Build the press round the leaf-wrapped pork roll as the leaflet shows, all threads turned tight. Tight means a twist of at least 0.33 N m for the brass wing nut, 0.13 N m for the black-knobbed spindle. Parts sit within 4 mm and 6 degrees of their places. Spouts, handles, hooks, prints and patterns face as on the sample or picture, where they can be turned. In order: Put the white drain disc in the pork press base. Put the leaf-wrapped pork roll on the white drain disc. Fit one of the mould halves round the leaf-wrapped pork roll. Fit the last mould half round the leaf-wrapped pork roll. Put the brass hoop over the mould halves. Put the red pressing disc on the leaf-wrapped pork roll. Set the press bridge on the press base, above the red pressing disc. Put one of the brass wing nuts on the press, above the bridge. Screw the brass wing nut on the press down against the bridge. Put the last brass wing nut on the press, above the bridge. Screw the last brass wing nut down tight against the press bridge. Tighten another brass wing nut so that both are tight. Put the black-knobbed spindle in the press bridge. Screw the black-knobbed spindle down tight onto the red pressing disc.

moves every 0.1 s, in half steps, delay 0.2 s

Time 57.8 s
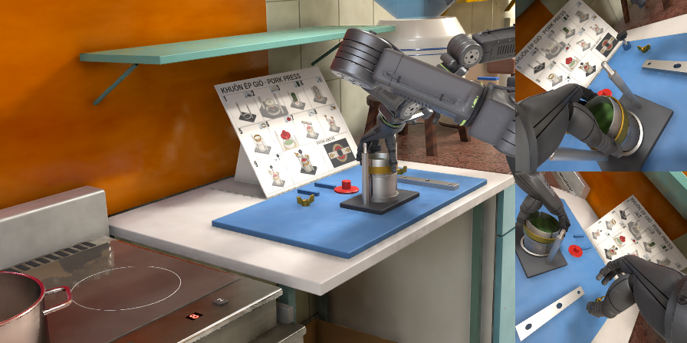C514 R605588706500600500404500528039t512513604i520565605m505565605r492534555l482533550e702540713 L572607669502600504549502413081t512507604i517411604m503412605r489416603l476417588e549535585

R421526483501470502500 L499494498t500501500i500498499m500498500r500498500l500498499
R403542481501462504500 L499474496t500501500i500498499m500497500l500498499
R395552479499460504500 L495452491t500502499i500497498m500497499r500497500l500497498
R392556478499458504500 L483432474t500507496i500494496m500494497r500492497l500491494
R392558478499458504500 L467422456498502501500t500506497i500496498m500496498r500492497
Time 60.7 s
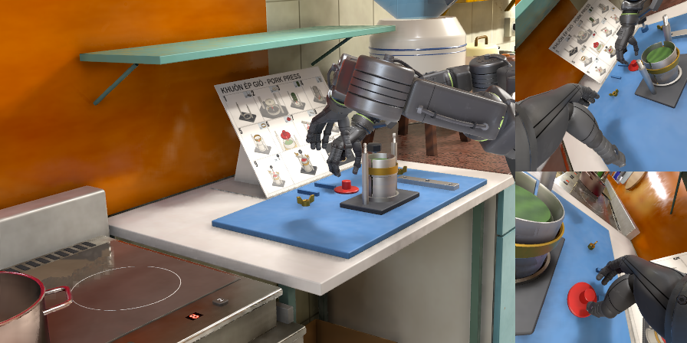C514 R554618697495600498408495461039t512513604i520565605m505565605r492534555l482533550e650562711 L540588630500600500543500410081t512516601i517406602m503405603r489405600l476407582e550542533

R502516499t500502500i500498500m500497500
R503532501t500503500m500498500
R503540501t501509499i500496500m500496499r500500498l500500499
R504536499t500504500i500496500m500496500r500499500l501500500
R504522499t500507500i500492500m500491500
R504510499t500501500i500499500m500499500r500500501l500500501
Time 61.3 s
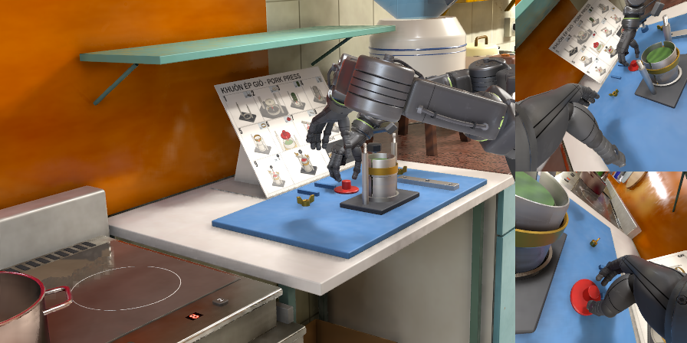C514 R554624698495600498408495461029t513520604i520562605m505561605r492534554l482533549e649565710 L540588630500600500543500410081t512516601i517406602m503405603r489405600l476407582e550542533

Rt500508499i499496500m500497499r500501499l500500499
Rt500501500i500497500m500497500r500501500l500500501
Rt500502500i500496500l500500501
Rt500496501i500501500m500496501r500500501l500500501
Rm500495500
